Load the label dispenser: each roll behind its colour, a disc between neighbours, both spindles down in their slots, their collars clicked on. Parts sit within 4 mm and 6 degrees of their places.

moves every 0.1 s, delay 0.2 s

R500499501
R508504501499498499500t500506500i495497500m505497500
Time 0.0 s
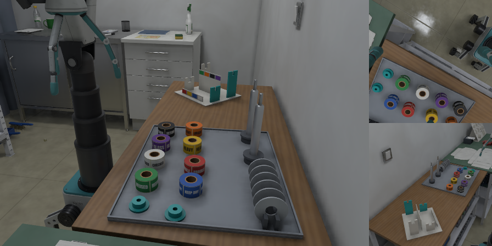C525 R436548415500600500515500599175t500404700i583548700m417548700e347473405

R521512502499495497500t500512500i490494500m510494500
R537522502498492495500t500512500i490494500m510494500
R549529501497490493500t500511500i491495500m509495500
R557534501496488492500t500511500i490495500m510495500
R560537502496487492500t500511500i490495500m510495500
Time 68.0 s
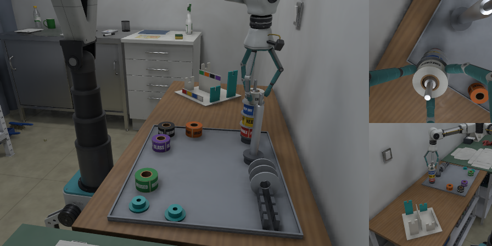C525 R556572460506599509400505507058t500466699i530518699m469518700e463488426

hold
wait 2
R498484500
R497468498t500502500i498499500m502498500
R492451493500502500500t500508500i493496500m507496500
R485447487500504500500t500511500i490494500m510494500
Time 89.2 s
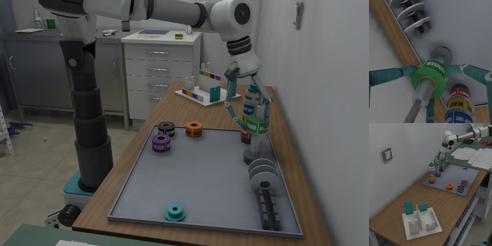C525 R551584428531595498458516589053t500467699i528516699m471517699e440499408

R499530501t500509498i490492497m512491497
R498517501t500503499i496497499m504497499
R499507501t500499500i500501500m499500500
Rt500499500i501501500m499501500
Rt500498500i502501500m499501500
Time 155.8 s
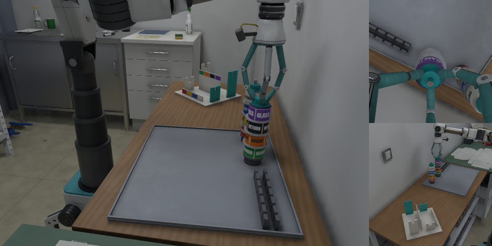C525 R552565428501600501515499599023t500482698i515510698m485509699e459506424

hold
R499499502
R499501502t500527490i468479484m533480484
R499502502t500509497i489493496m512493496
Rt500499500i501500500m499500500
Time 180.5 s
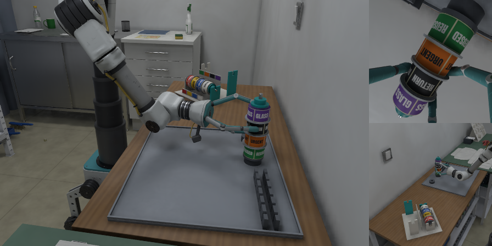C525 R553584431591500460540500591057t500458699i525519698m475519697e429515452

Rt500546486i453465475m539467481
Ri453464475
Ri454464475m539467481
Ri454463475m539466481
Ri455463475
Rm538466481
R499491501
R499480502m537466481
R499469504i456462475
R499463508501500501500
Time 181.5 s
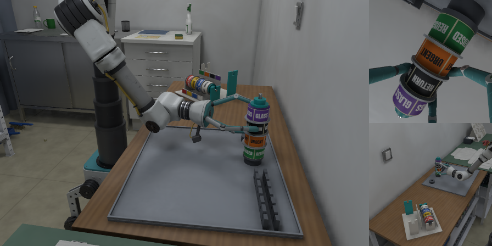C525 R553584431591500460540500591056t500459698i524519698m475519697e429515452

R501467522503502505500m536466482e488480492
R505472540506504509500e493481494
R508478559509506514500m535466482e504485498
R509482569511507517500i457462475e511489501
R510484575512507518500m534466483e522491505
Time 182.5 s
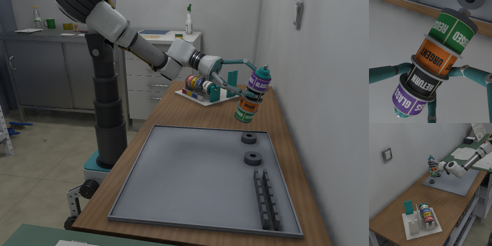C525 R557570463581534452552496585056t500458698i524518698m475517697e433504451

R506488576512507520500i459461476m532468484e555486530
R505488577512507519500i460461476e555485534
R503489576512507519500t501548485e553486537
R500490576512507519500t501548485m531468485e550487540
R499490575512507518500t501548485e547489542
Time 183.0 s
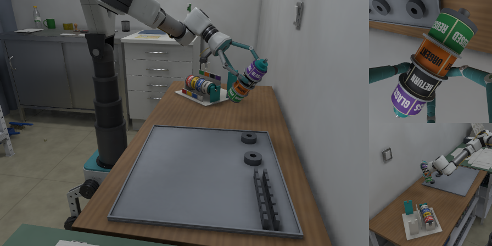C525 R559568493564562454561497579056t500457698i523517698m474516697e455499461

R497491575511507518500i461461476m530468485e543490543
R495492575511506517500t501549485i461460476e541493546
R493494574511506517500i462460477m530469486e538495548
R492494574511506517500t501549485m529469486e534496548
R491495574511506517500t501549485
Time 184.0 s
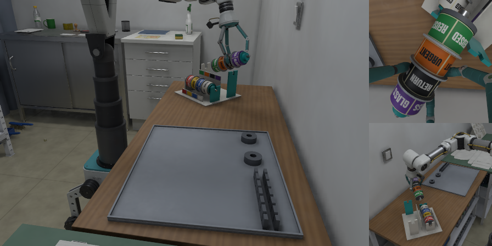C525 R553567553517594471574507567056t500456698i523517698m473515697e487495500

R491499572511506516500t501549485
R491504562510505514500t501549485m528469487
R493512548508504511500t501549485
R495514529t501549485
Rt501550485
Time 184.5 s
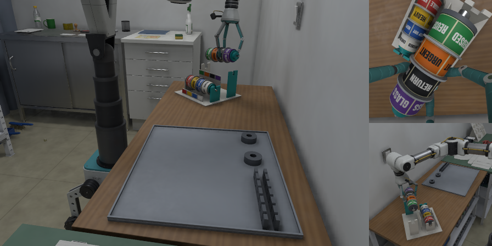C525 R548567582493599485577515561056t500456698i522517698m473515698e494496523

R498503506t501550485
Rt501550485i465460477m528469486
Rt501550485
Rt501550485
Rt501550485
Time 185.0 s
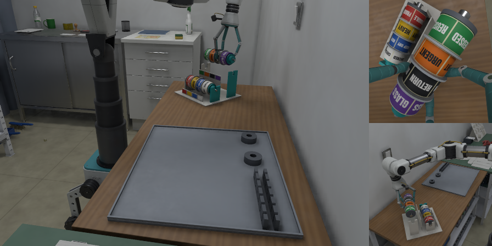C525 R546572590487599489578517561056t500456698i522517698m472514698e495499529

Rt501550485
Rt501550485i465460478
Rt501550485
R499501501501499501500t501550485m528469487
R498507501502497503500t501550485i466460478
R498513501503496503500t501550485
R498516502503496503500t501550485m528469486
R498516502t501550485
R497515503t501550485m528468486
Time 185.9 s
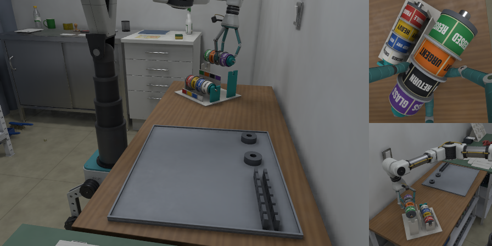C525 R546574590486598490576517563056t500456698i521516698m472514698e494501529

R498514503t501550485
R498514502t501550485
R499514501t501550485
R499513501
R499513501t501551485
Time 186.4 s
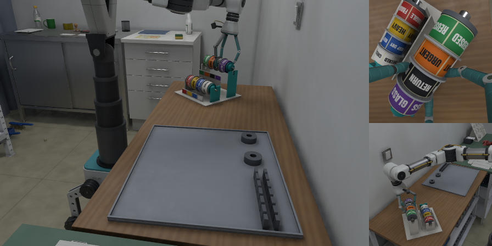C525 R546581591484598491574517565056t500455698i521516698m471513698e494505529

R499514501
R499512501t501550485e499504504
Rt501550485
Rt501550485i467461479
R498499501500500500500t501550485
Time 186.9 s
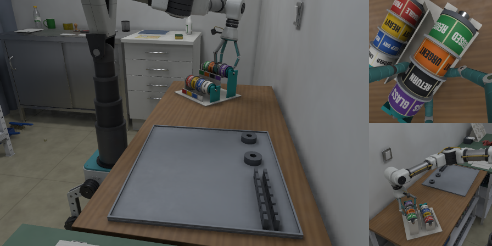C525 R546588591484598491574517565056t500455698i521516698m471513698e493509530

Rt501550485
Rt501550485
Rt501550485
Rt501550485
Rt501550485
Rt501550485i468461479
Rt501550485
Rt501539491i470475486m522476491
Rt500513498i491489497m508492498
Rt500499500i501500500m499500500
Rt500498500m499500500
Rt500498500i502500500m499500500
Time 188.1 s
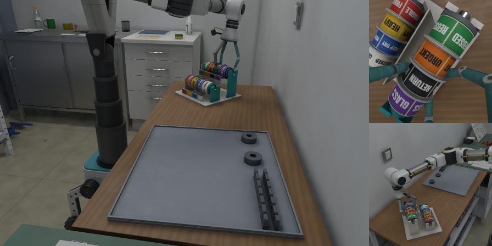C525 R546588591484598492574517565057t500455698i521517698m471514698e493508530

Rt500498500i502500500m499500500
Rt500495500i507502500m494503500
Rt500490501i521507501m485510501
Rt500488501i530511500m479514500
Rt500493501i522508500m487509500
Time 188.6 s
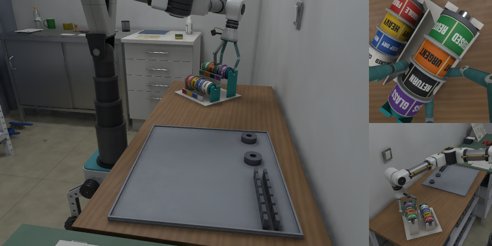C525 R546588591484598492574517565065t500450698i524520698m468516698e493508531

Rt500499501i507503500m496503500
Rt500502501m502500501
Rt500504501i497499501
Rt500504500
hold
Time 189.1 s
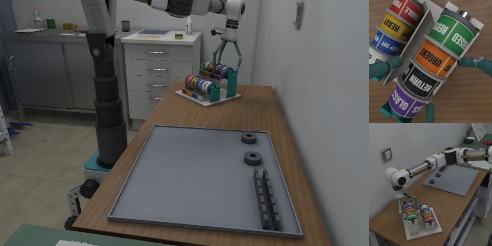C525 R546588591484598492574517565102t500441700i550529699m451528699e493508530

hold
R500497501
R501489501
R503477502t500499500i501500500m499500500
R504460504
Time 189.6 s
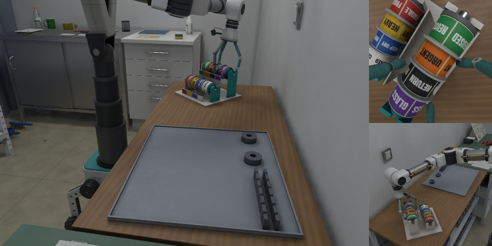C525 R546588591484598492574517565098t500445700i548528700m452528700e493508531

R504446504
R503435504t500499500e505467504
R501429502e505460503
R500427502e503451502
R499428501
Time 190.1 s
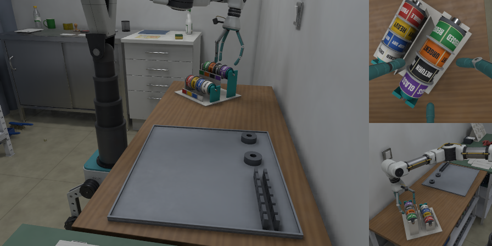C525 R548573591484598492574517565099t500444700i549528700m451528700e495501531

R498437501
R498450502
R498468502
R499483501e498475503
Re499479503
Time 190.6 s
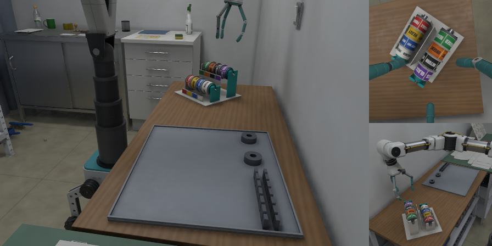C525 R548547592485598492574517565100t500444700i549528700m451528700e495484531

hold
hold
hold
hold
hold
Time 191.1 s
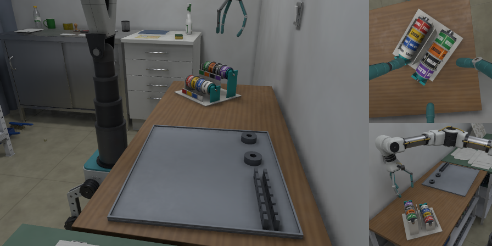C525 R548542592484598492574517565100t500444700i549528700m451528700e495477532

hold
hold
hold
hold
hold
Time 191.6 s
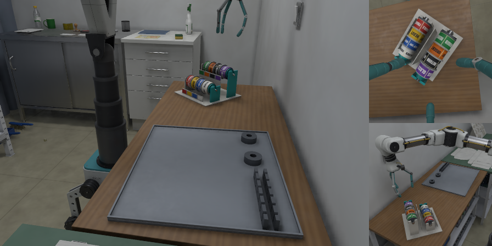C525 R548542592484598492574517565100t500444700i549528700m451528700e495477532

hold
hold
hold
hold
hold
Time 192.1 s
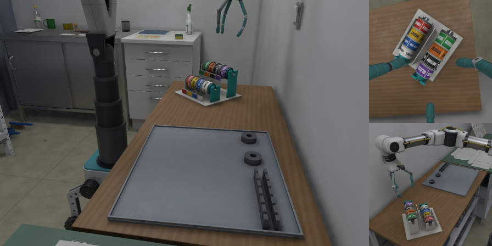C525 R548542592484598492574517565100t500444700i549528700m451528700e495477532

done
